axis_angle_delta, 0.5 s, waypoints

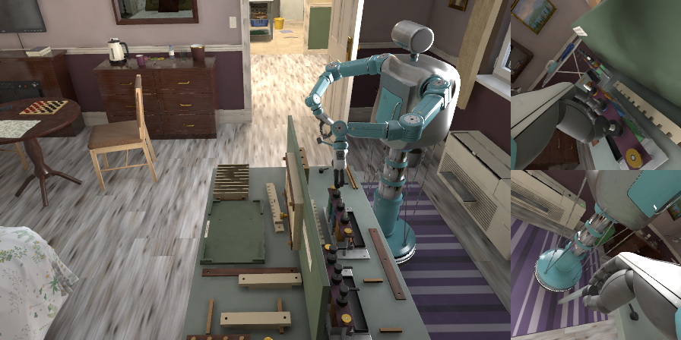R 369 -210 97, 3 -4 -100, -71 70 -5, 22, tips 15 27 124, 21 63 125, 4 64 126. L 569 417 200, -4 0 -100, -23 -97 1, 23, tips 16 -28 124, 22 -65 125, 3 -68 125. Base. Camera 1141 1562 1050, -16 -83 -54, -98 20 -2

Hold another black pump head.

right position: 0.0 0.0 0.0; gripper: 0.7; thumb: 0.0 0.5 -0.1; index: 0.0 -0.2 -0.1; middle: 0.0 -0.3 -0.1
left position: -0.1 0.0 0.9; gripper: 2.9; thumb: -0.1 0.2 0.0; index: -0.1 -0.3 0.0; middle: 0.1 -0.1 0.0
base: 0.0 0.0 0.0
